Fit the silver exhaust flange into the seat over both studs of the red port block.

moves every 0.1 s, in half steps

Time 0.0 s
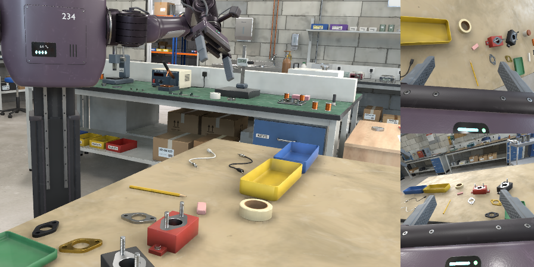C512 R384524456599507485484514402110e291544533 L512513524518573434437457435110e491480641

R499498502 L499498502
L494504494501502498500
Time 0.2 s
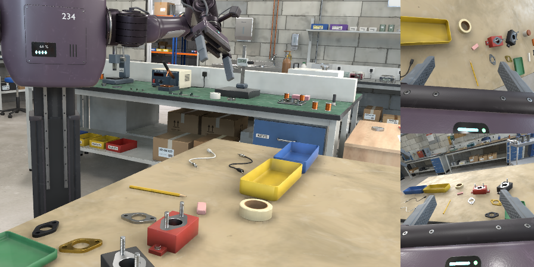C512 R384524456599507485484514402110e291544533 L512513523518573434437458435110e491480641

L488512479501508496496
R497500501 L479526458502514494500
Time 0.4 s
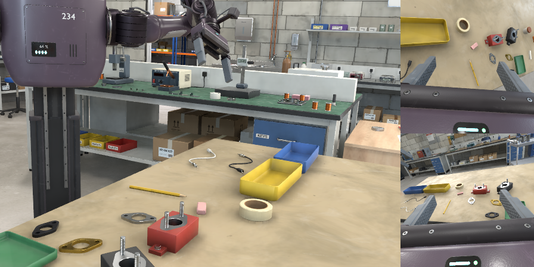C512 R384524456599507485484514402110e291544533 L510515520517573434434459437106e493480639

L469538438503520491489
L463546425504524489500
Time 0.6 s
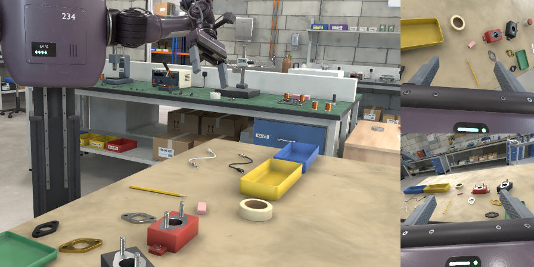C512 R384524456599507485484514402110e291544533 L506520512514574434427463443095e499480633

L460550420502526488490
L458552420503528486500
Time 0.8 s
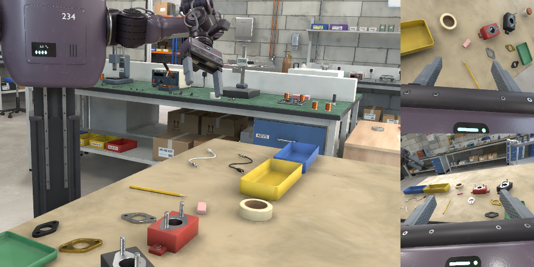C512 R384524456599507485484514402110e291544533 L502526503511574434420467450085e506481624

L458552420503528486489
L458554420505528487500
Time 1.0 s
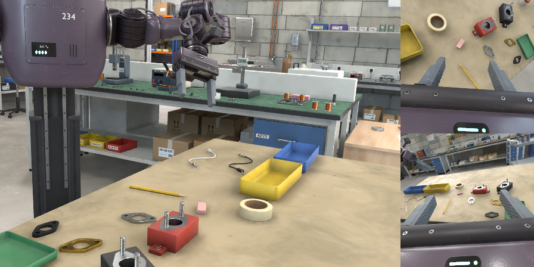C512 R384524456599507485484514402110e291544533 L498532494507575434413472459074e512484614

L460556422505528487490
L460556422503526486500
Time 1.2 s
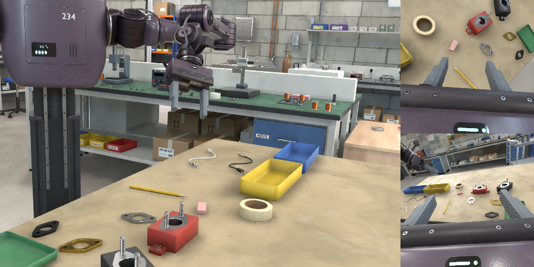C512 R384524456599507485484514402110e291544534 L494538485504576435408477468064e516488602

L462556423503526486491
L462558423503528486500
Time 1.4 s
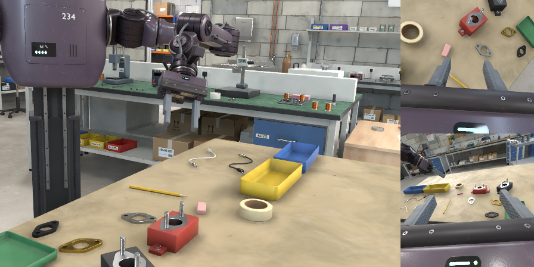C512 R384524456599507485484514402110e291544534 L490545476501577436404482477055e518493592

L463562423505528487500e502534410
L467564427505526487500e493532411
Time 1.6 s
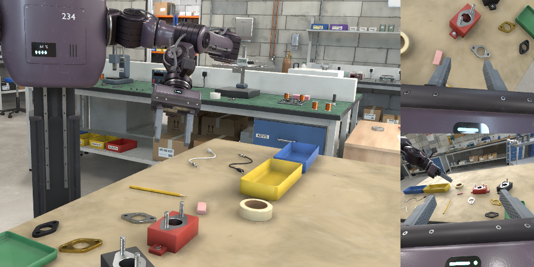C512 R384524456599507485484514402110e291544534 L486552467498578437402487487055e518497582

L468564429503526486500
L472564435502526488500
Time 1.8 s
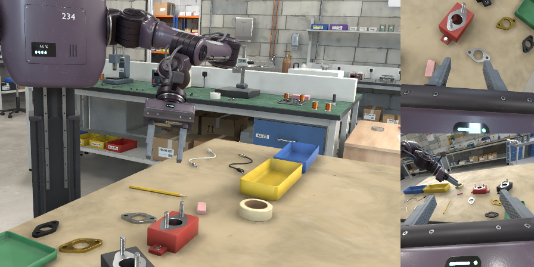C512 R384524456599507485484514402110e291544534 L482559460496579439400492497055e517501572

L477562445501524490500
L483556458501520490500
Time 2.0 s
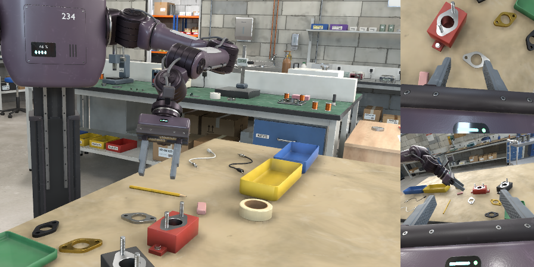C512 R383524456599507485484514402110e291544534 L479566454493580440400496506055e515505565

L490546469503516492500
L495536479502512494500
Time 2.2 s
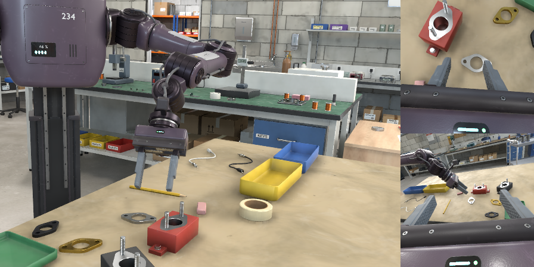C512 R383524456599507485484514402110e291544534 L478571450492581442401499511055e513507561

L498526489499508496500
L499514496
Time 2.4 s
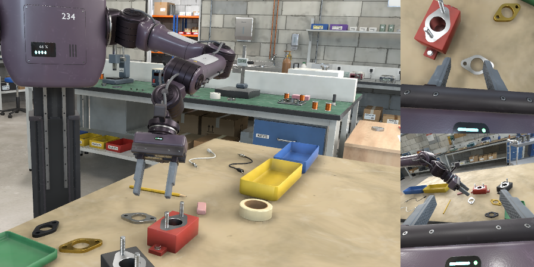C512 R383524456599507485484514402110e291544534 L478574449492581442401500514055e512508559

hold
L499498502500500500500
hold
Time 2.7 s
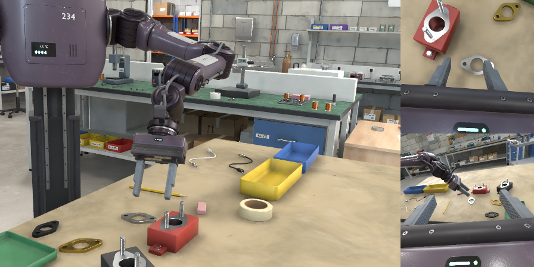C512 R383524456599507485484514402110e291544534 L478574449492581442401500514055e512508559

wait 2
L501498503
hold
L501496504
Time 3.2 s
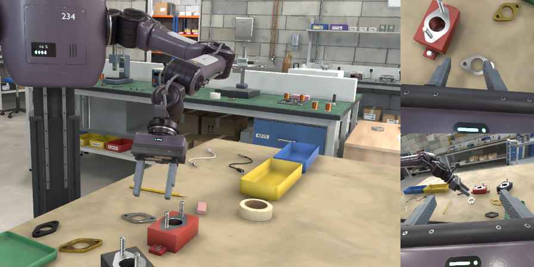C512 R383524456599507485484514402110e291544534 L478574449492581442401500514055e512508559

hold
hold
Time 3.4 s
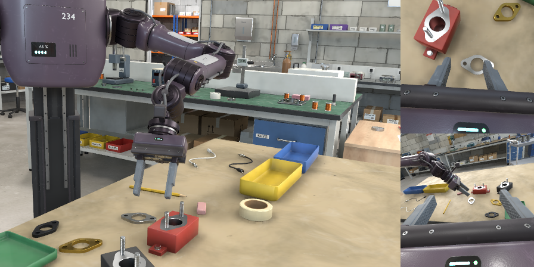C512 R383524456599507485484514402110e291544534 L478574449492581442401500514055e512508559

L500500500
L498508493
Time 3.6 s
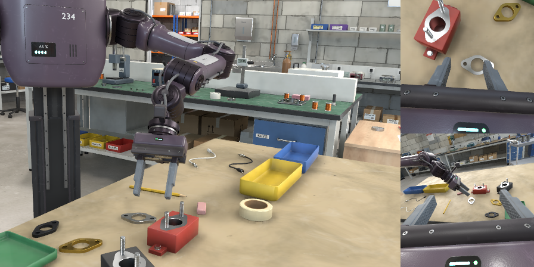C512 R383524456599507485484514402110e291544534 L478574449492581442401500514055e512508559

L498516489500500500491
L498526489
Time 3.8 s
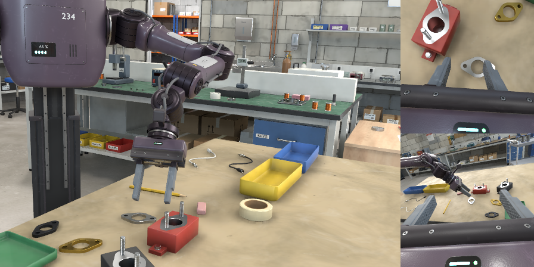C512 R383524456599507485484514402110e291544534 L478577447492581442401500514055e511509558

L498532489500500500485
L498532495
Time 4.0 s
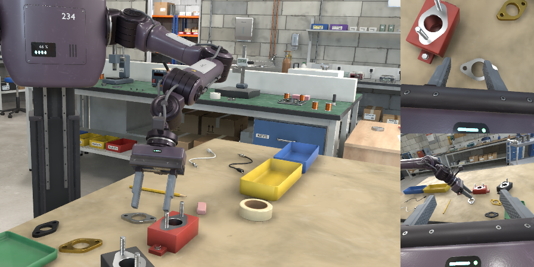C512 R383524456599507485484514402110e291544534 L478581446492581442401500514048e510510556

L498526499499500502482
L499520502
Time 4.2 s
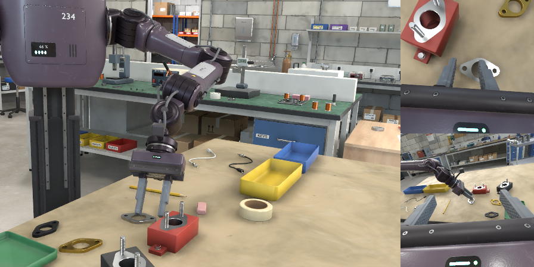C512 R383524456599507485484514402110e291544534 L478583446491581442401499514037e510512556

L499514502
L499506502
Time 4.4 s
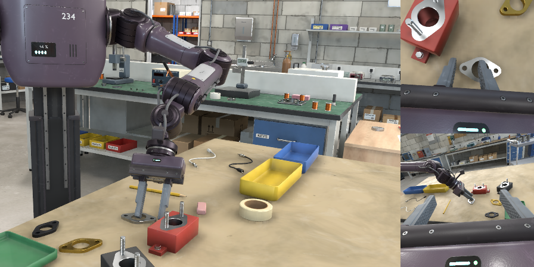C512 R383524456599507485484514402110e291544534 L478585446491581442401499514037e509512556

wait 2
L501498503500500500463
hold
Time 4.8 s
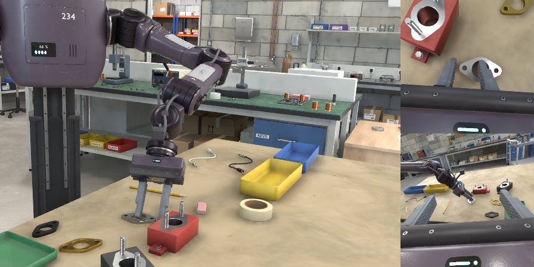C512 R383524456599507485484514402110e291544534 L478585446491581442401499514037e509513556

hold
L499498502
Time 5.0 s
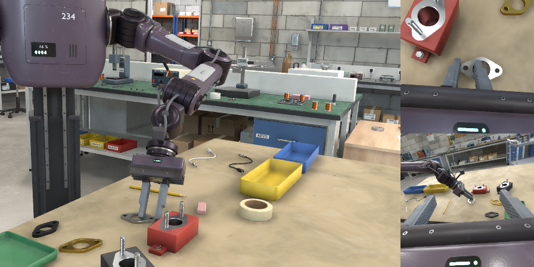C512 R383524456599507485484514402110e291544534 L478585446491581442401499514023e509512556

hold
hold
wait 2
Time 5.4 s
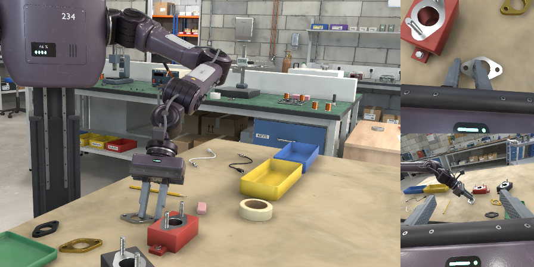C512 R383524456599507485484514402110e291544534 L478585446491581442401499514022e509512556

L499488502
L502476501498496499500
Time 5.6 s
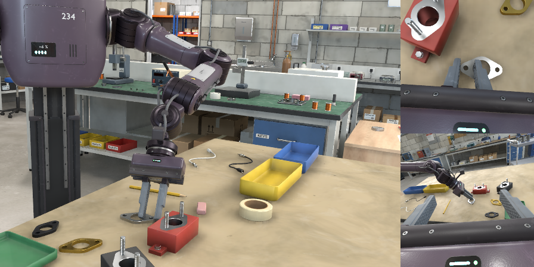C512 R383524456599507485484514402110e291544534 L478584446491581442401499514022e509512556

L504470499498484499500
L504470501500474500500
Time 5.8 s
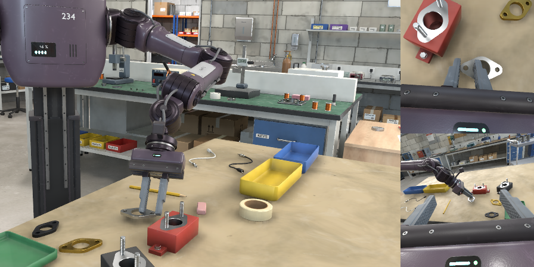C512 R383524456599507485484514402110e291544534 L478581446495581441400500509022e510512556

L504468499500470500500
L509466499500466500500
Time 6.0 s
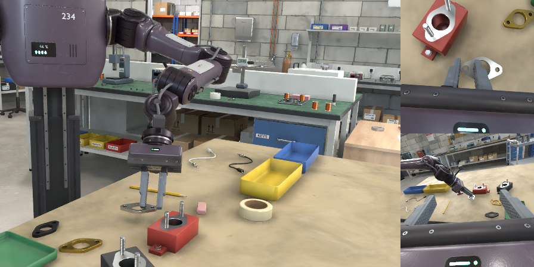C512 R383524456599507485484514402110e291544534 L479578445501581441400499497022e509511555

L510466497500464500500
L510466497500464500500
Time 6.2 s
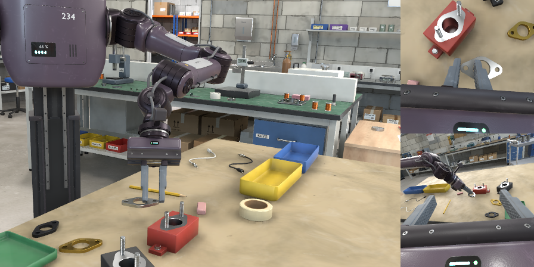C512 R383524456599507485484514402110e291544534 L480574445509581442401499484022e509511553

L513466494500464500500
L515468493502464501500
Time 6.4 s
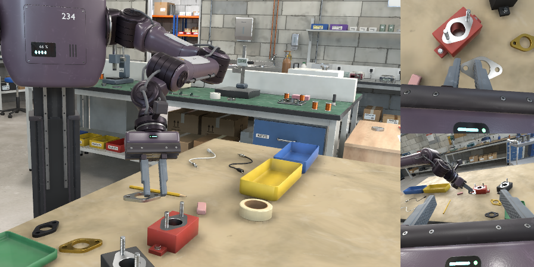C512 R383524456599507485484514402110e291544534 L481571444517581443405499470022e507511550

L519472490502464501500
L519476488500464500500
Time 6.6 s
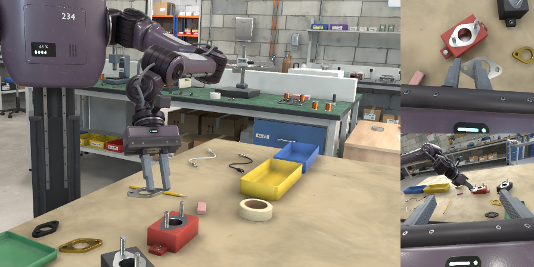C512 R383524456599507485484514402110e291544534 L483568443524581447410499457022e505511546

L522478485500462500500
L525480483500462500500
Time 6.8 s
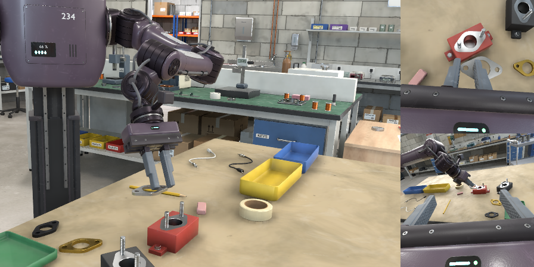C512 R383524456599507485484514402110e291544534 L486565441531581451417499445022e502510541

L525486483500464500500
L526490481500464500500
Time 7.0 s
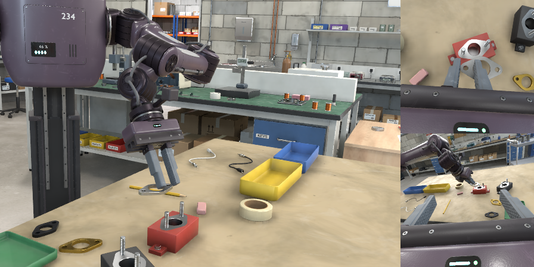C512 R383524456599507485484514402110e291544534 L488564439538581456425499434022e498510536

L526492481500464500500
L525496483501464498500
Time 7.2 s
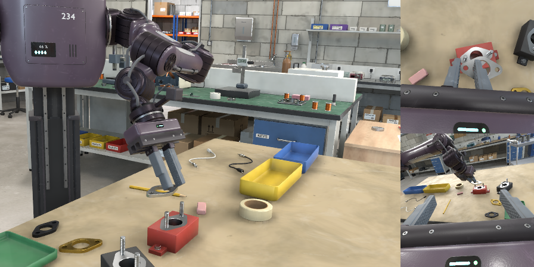C512 R383524456599507485484514402110e291544534 L491563436543581462435499424022e494509531

L522502486501468498500
L517504487500472500500
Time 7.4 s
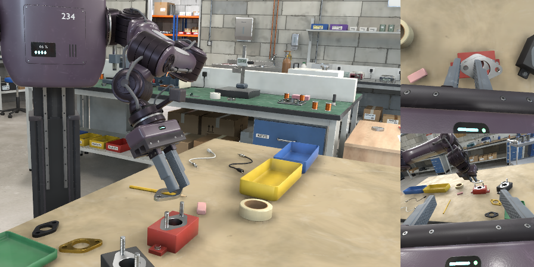C512 R383524456599507485484514402110e291544534 L494564434548581468445500416022e489508526

L513506492498480499500
L507510498498488499500
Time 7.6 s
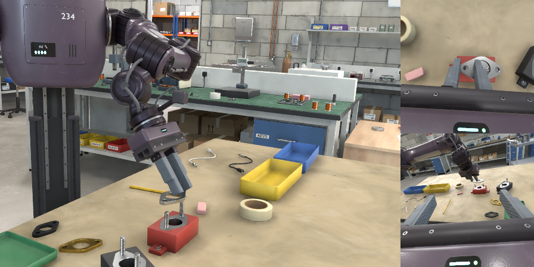C512 R383524456599507485484514402110e291544534 L495565433551581472452500412022e486507524

L503510503
L501506504
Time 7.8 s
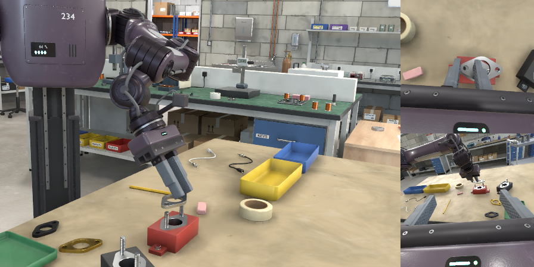C512 R383524456599507485484514402110e291544534 L495566433552581473454499411022e485507523

L501504504
L501500503
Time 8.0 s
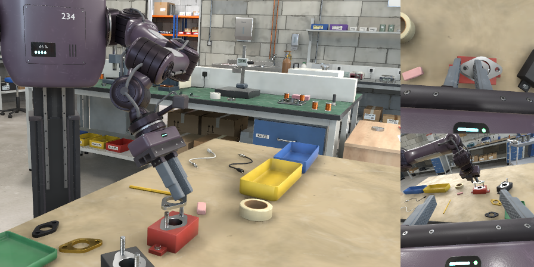C512 R383524456599507485484514402110e291544534 L495567433552581473454499411022e485508523

hold
hold
